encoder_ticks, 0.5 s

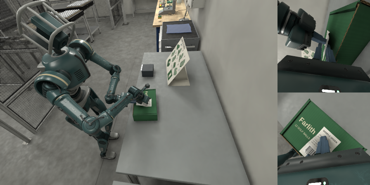R joints 59 34 -65 90 68 -65 -6, 555 -89 968, 30 41 -86, 82 -57 1, 0. L joints 50 -1 -96 88 -31 -92 4, 489 -95 981, 99 0 -16, -16 2 -99, 14. Torso joints 478. Base. Camera 610 -747 1701, -11 71 -69, 99 5 -11
2723,2439,1307,3075,2819,1303,1975,0,2614,2035,959,3050,1697,997,2097,14,478,0,0,2048

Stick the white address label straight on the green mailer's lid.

2718,2436,1301,3071,2822,1300,1973,0,2563,2036,941,3115,1723,933,2083,0,478,0,0,2048
